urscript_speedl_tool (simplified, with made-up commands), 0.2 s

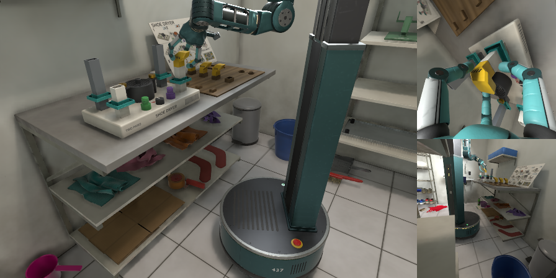R -103 216 985, -43 82 38, -20 33 -92, 55, tips 0 -36 152, 30 18 152, -31 18 153. Base. Camera 1199, -1 50 86, 100 2 0

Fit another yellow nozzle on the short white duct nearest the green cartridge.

speedl(in_tool([-0.012, -0.016, -0.109, 0.00, 0.00, 0.00]), a=5)
rq_move(160)
set_thumb([0.000, 0.000, 0.000])
set_index([0.000, 0.000, 0.000])
set_middle([0.000, 0.000, 0.000])
set_base([0.000, 0.000, 0.00])
